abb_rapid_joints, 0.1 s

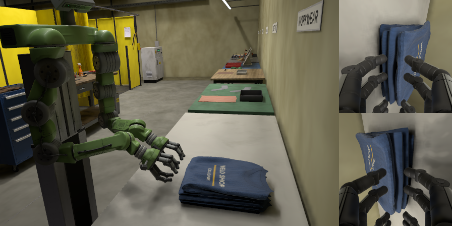R joints -24 -29 19 109 147 54 12, 496 -74 896, 81 11 -58, -58 -2 -82, 30, tips 19 -23 146, 18 23 146, -18 23 146, -18 -23 147. L joints -34 -23 12 110 132 62 25, 492 48 896, 82 -5 -57, 57 2 82, 30, tips 19 23 146, 18 -23 147, -18 -23 146, -18 24 146. Torso joints 765. Base. Camera 784 -1011 1448, -28 92 -28, 96 28 -5
T_ROB_R: MoveAbsJ [-24.3,-28.8,18.7,108.6,147.1,54.0,11.9], vmax, fine, tool0;
T_ROB_R: g_MoveTo 30.0;
T_ROB_R: Set_thumb [18.5,-22.9,146.3];
T_ROB_R: Set_index [18.4,23.1,146.5];
T_ROB_R: Set_middle [-18.4,22.8,146.2];
T_ROB_R: Set_ring [-18.4,-22.9,146.6];
T_ROB_L: MoveAbsJ [-34.0,-22.5,12.2,110.1,131.6,62.4,25.0], vmax, fine, tool0;
T_ROB_L: g_MoveTo 29.9;
T_ROB_L: Set_thumb [18.5,22.8,146.5];
T_ROB_L: Set_index [18.4,-23.1,146.6];
T_ROB_L: Set_middle [-18.4,-22.7,146.2];
T_ROB_L: Set_ring [-18.4,23.6,146.2];
Set_torso [764.6];
Set_base [0.0,0.0,0.0];

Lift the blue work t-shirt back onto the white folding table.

T_ROB_R: MoveAbsJ [-24.4,-29.2,18.8,109.0,146.9,54.1,12.0], vmax, fine, tool0;
T_ROB_R: g_MoveTo 30.1;
T_ROB_R: Set_thumb [18.6,-23.3,146.2];
T_ROB_R: Set_index [18.4,23.0,146.5];
T_ROB_R: Set_middle [-18.4,23.4,146.2];
T_ROB_R: Set_ring [-18.4,-23.2,146.7];
T_ROB_L: MoveAbsJ [-34.1,-22.7,12.2,110.3,131.5,62.5,25.1], vmax, fine, tool0;
T_ROB_L: g_MoveTo 30.2;
T_ROB_L: Set_index [18.4,-23.7,146.7];
T_ROB_L: Set_middle [-18.4,-23.3,146.2];
T_ROB_L: Set_ring [-18.4,23.9,146.3];
Set_base [0.0,0.1,0.0];
